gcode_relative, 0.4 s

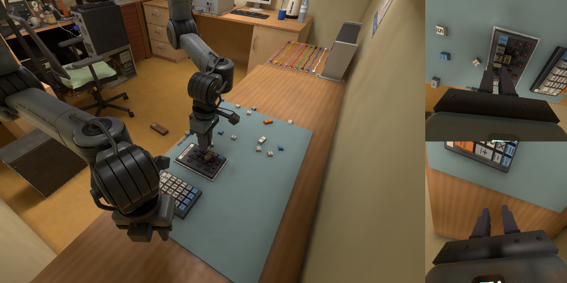R 348 -271 100, 0 0 -100, 87 49 0, 28. L 276 33 64, 0 0 -100, 4 -100 0, 16. Base. Camera 526 -348 537, -35 61 -71, 85 52 2

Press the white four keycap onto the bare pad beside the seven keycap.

T2 G91 G1 X-1.0 Y-0.5 Z-2.2 A0.0 B0.1 C-2.1 S10.3
